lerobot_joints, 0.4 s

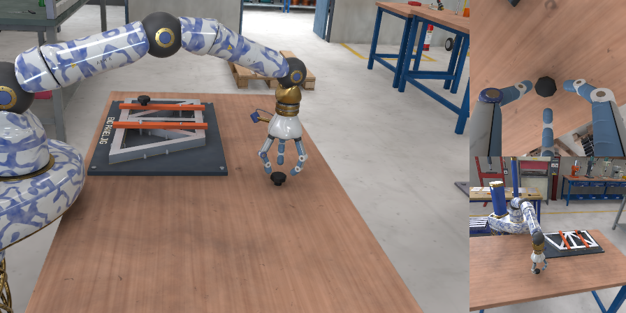R joints 36 65 -5 47 5 68 -10, 564 -384 53, 0 0 -100, 88 -48 0, 57, tips 0 -37 147, 32 18 146, -32 18 146. Torso joints 575. Base. Camera -467 -913 604, 76 50 -42, 57 -82 6
{"j1.pos": 35.5, "j2.pos": 65.2, "j3.pos": -4.5, "j4.pos": 47.4, "j5.pos": 4.5, "j6.pos": 67.5, "j7.pos": -10.5, "grip.pos": 40, "thumb_x.pos": 0.0, "thumb_y.pos": -36.5, "thumb_z.pos": 146.7, "index_x.pos": 32.2, "index_y.pos": 18.2, "index_z.pos": 146.5, "middle_x.pos": -31.6, "middle_y.pos": 18.5, "middle_z.pos": 146.4, "t1.pos": 575.2, "forward.pos": 0.0, "left.pos": 0.0, "turn_left.pos": 0.0}

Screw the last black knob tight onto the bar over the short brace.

{"j1.pos": 35.7, "j2.pos": 66.7, "j3.pos": -4.4, "j4.pos": 49.1, "j5.pos": 4.6, "j6.pos": 64.2, "j7.pos": -10.7, "grip.pos": 41, "thumb_x.pos": 0.0, "thumb_y.pos": -36.5, "thumb_z.pos": 146.7, "index_x.pos": 32.3, "index_y.pos": 18.4, "index_z.pos": 146.6, "middle_x.pos": -31.3, "middle_y.pos": 19.1, "middle_z.pos": 146.4, "t1.pos": 575.3, "forward.pos": 0.0, "left.pos": 0.0, "turn_left.pos": 0.0}
